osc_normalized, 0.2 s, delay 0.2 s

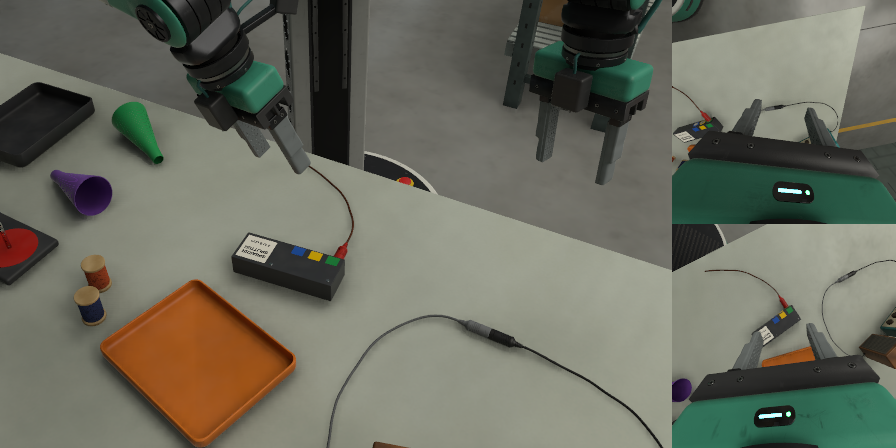R 661 -202 197, 2 38 -92, 83 52 23, 65. L 744 122 200, 16 0 -99, 84 52 14, 65. Camera 1297 -265 683, -71 15 -69, 20 98 0

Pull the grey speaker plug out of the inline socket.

[0.092, 0.157, -0.089, 0.075, 0.041, -0.210, 0.00, 0.067, -0.071, -0.019, 0.019, -0.034, -0.220, 0.01]
